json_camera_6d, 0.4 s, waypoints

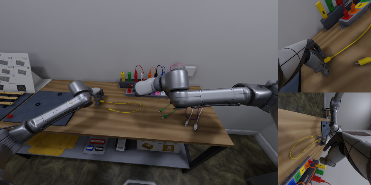R -1 -6 554, -20 2 98, -96 19 -20, 14, tips 15 29 134, 16 73 135, 7 47 81, -11 43 72. L -281 64 743, 0 74 67, -18 66 -73, 13, tips 16 -30 122, 18 -72 124, 7 -47 80, -11 -43 72. Base. Head 4 42. Camera 555, 0 -74 -67
{"right": {"position": [-0.001, -0.006, 0.554], "rotation": [0.184, 0.983, 0.022, -0.962, 0.185, -0.200], "gripper": 0.014, "thumb": [0.015, 0.029, 0.134], "index": [0.016, 0.073, 0.135], "middle": [0.007, 0.047, 0.081], "ring": [-0.011, 0.043, 0.072]}, "left": {"position": [-0.281, 0.064, 0.743], "rotation": [0.983, 0.127, -0.135, -0.185, 0.660, -0.728], "gripper": 0.013, "thumb": [0.016, -0.030, 0.122], "index": [0.018, -0.072, 0.124], "middle": [0.007, -0.047, 0.080], "ring": [-0.011, -0.043, 0.072]}, "base": [0.000, 0.000, 0.000], "head": [0.074, 0.737]}

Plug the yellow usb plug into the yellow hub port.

{"right": {"position": [-0.001, -0.006, 0.554], "rotation": [0.182, 0.983, 0.023, -0.962, 0.183, -0.201], "gripper": 0.014, "thumb": [0.015, 0.029, 0.134], "index": [0.016, 0.073, 0.135], "middle": [0.007, 0.047, 0.081], "ring": [-0.011, 0.043, 0.071]}, "left": {"position": [-0.282, 0.067, 0.747], "rotation": [0.983, 0.127, -0.134, -0.185, 0.661, -0.727], "gripper": 0.011, "thumb": [0.017, -0.032, 0.122], "index": [0.018, -0.070, 0.124], "middle": [0.007, -0.047, 0.079], "ring": [-0.011, -0.043, 0.071]}, "base": [0.000, 0.001, 0.000], "head": [0.061, 0.737]}
